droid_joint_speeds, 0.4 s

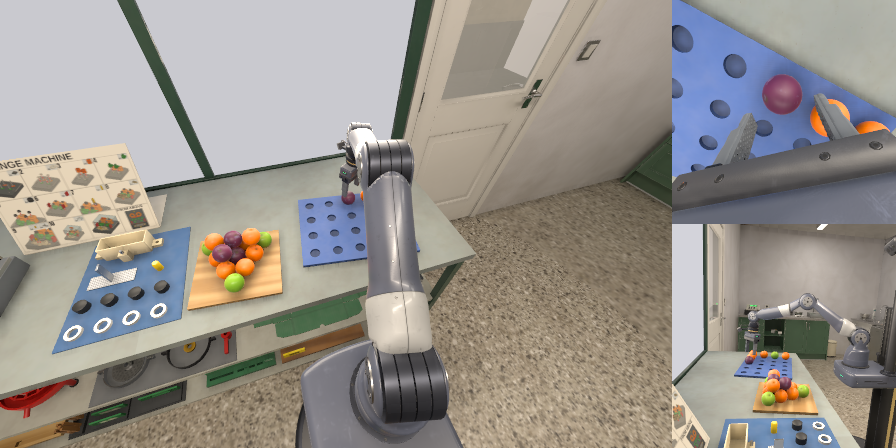R joints 13 64 40 4 72 -50, 695 -135 90, 8 5 -100, 58 -81 0, 69. Torso joints 530. Base. Camera 17 130 703, 63 -19 -75, -29 -96 0

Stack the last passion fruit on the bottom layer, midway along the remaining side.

[0.00, 0.03, 0.01, 0.00, -0.04, 0.00, 0.40, 0.000, 0.000, 0.000, 0.000]
